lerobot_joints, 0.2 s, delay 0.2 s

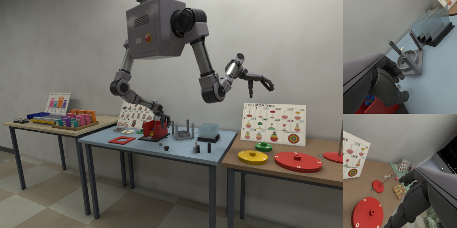R joints 5 12 122 146 92 -150, 480 -354 393, 5 -39 -92, 70 -64 30, 96, tips 15 -12 123, 26 105 124, 5 106 125, -16 106 122, -40 102 103. L joints -33 -3 100 -13 -26 14, 270 272 124, 7 3 -100, -99 -11 -7, 29, tips 15 -24 124, 22 -67 125, 5 -68 125, -11 -40 66, -27 -38 59. Torso joints 734. Base. Camera -711 -884 524, 66 73 -20, 74 -68 -4
{"right_j1.pos": 5.1, "right_j2.pos": 12.0, "right_j3.pos": 122.0, "right_j4.pos": 146.1, "right_j5.pos": 92.1, "right_j6.pos": -150.1, "right_grip.pos": 100, "right_thumb_x.pos": 15.0, "right_thumb_y.pos": -12.1, "right_thumb_z.pos": 123.1, "right_index_x.pos": 25.9, "right_index_y.pos": 105.4, "right_index_z.pos": 124.4, "right_middle_x.pos": 5.0, "right_middle_y.pos": 106.3, "right_middle_z.pos": 125.3, "right_ring_x.pos": -16.1, "right_ring_y.pos": 106.2, "right_ring_z.pos": 121.7, "right_little_x.pos": -39.7, "right_little_y.pos": 102.0, "right_little_z.pos": 103.2, "left_j1.pos": -33.3, "left_j2.pos": -2.6, "left_j3.pos": 99.7, "left_j4.pos": -13.3, "left_j5.pos": -26.2, "left_j6.pos": 13.7, "left_grip.pos": 30, "left_thumb_x.pos": 15.5, "left_thumb_y.pos": -24.0, "left_thumb_z.pos": 124.3, "left_index_x.pos": 22.3, "left_index_y.pos": -67.5, "left_index_z.pos": 125.1, "left_middle_x.pos": 5.0, "left_middle_y.pos": -68.0, "left_middle_z.pos": 124.9, "left_ring_x.pos": -11.3, "left_ring_y.pos": -40.0, "left_ring_z.pos": 66.1, "left_little_x.pos": -27.1, "left_little_y.pos": -37.9, "left_little_z.pos": 59.0, "t1.pos": 734.0, "forward.pos": 0.0, "left.pos": 0.0, "turn_left.pos": 0.0}

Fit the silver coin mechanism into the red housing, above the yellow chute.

{"right_j1.pos": 5.1, "right_j2.pos": 12.0, "right_j3.pos": 122.0, "right_j4.pos": 146.1, "right_j5.pos": 92.1, "right_j6.pos": -150.1, "right_grip.pos": 100, "right_thumb_x.pos": 15.0, "right_thumb_y.pos": -12.0, "right_thumb_z.pos": 123.1, "right_index_x.pos": 25.9, "right_index_y.pos": 105.4, "right_index_z.pos": 124.4, "right_middle_x.pos": 5.0, "right_middle_y.pos": 106.3, "right_middle_z.pos": 125.3, "right_ring_x.pos": -16.1, "right_ring_y.pos": 106.2, "right_ring_z.pos": 121.8, "right_little_x.pos": -39.7, "right_little_y.pos": 102.0, "right_little_z.pos": 103.2, "left_j1.pos": -32.9, "left_j2.pos": 3.0, "left_j3.pos": 105.2, "left_j4.pos": 22.0, "left_j5.pos": -38.0, "left_j6.pos": -32.6, "left_grip.pos": 31, "left_thumb_x.pos": 15.4, "left_thumb_y.pos": -24.6, "left_thumb_z.pos": 124.5, "left_index_x.pos": 22.4, "left_index_y.pos": -69.0, "left_index_z.pos": 125.4, "left_middle_x.pos": 5.0, "left_middle_y.pos": -69.4, "left_middle_z.pos": 125.0, "left_ring_x.pos": -11.3, "left_ring_y.pos": -40.0, "left_ring_z.pos": 65.2, "left_little_x.pos": -27.1, "left_little_y.pos": -36.9, "left_little_z.pos": 59.2, "t1.pos": 734.0, "forward.pos": 0.0, "left.pos": 0.0, "turn_left.pos": 0.0}
